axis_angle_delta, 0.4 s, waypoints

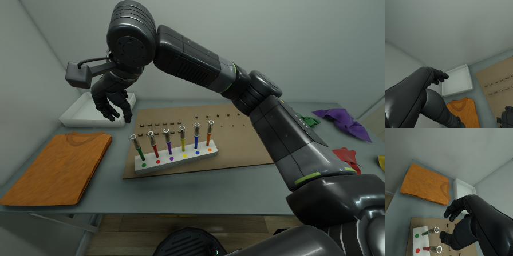R 422 78 1120, -1 -1 -100, 62 79 -2, 30, tips 15 24 124, 24 69 125, 6 69 125, -10 40 66, -21 39 60. L 524 154 1371, 0 0 -100, -100 0 0, 96, tips 15 12 123, 21 -106 124, 4 -106 125, -13 -107 122, -28 -104 102. Base. Head -17 44. Camera 94 -23 1376, 66 -21 -72, -29 -96 1

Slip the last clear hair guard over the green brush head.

done
